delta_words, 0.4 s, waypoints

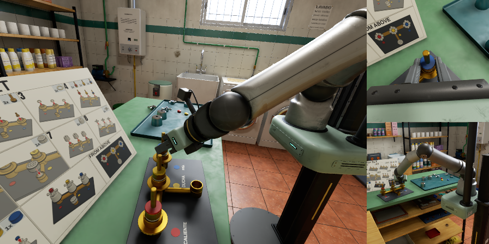R -32 258 421, -59 68 44, 60 0 80, 29. Base. Camera 1210, 3 39 92, 100 -8 0

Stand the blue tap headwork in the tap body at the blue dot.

R tipaway 0 open 16 B500500500
